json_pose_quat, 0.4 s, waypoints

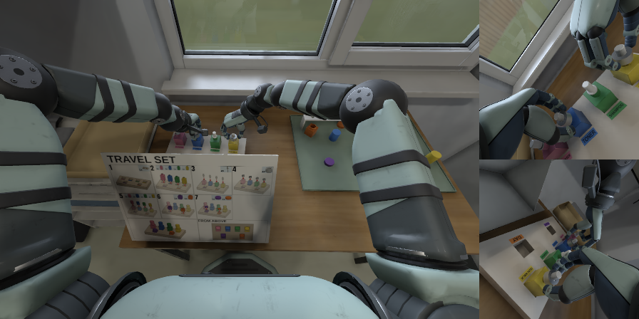R 574 22 855, 0 0 -100, 9 100 0, 27, tips 13 19 105, 20 59 105, 6 59 105, -8 34 55. L 585 161 853, -1 -1 -100, -100 9 1, 28, tips 13 -19 104, 20 -58 105, 5 -60 105, -8 -33 55. Base. Head 0 57. Camera 125 1 1399, 54 0 -84, 0 -100 0
{"right": {"position": [0.574, 0.022, 0.855], "rotation": [0.001, 0.044, 0.999, 0.001], "gripper": 0.027, "thumb": [0.013, 0.019, 0.105], "index": [0.020, 0.059, 0.105], "middle": [0.006, 0.059, 0.105], "ring": [-0.008, 0.034, 0.055]}, "left": {"position": [0.585, 0.161, 0.853], "rotation": [0.004, 0.676, -0.737, 0.000], "gripper": 0.028, "thumb": [0.013, -0.019, 0.104], "index": [0.020, -0.058, 0.105], "middle": [0.005, -0.060, 0.105], "ring": [-0.008, -0.033, 0.055]}, "base": [0.000, 0.000, 0.000], "head": [0.000, 1.000]}

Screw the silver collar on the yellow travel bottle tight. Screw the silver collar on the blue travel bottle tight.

{"right": {"position": [0.573, 0.023, 0.854], "rotation": [0.001, -0.200, 0.980, 0.000], "gripper": 0.005, "thumb": [0.013, 0.024, 0.105], "index": [0.020, 0.055, 0.105], "middle": [0.006, 0.053, 0.105]}, "left": {"position": [0.586, 0.161, 0.854], "rotation": [-0.001, 0.835, -0.550, 0.000], "gripper": 0.015, "thumb": [0.013, -0.025, 0.105], "index": [0.020, -0.051, 0.105], "middle": [0.005, -0.053, 0.105], "ring": [-0.008, -0.033, 0.054]}, "head": [-0.015, 0.996]}
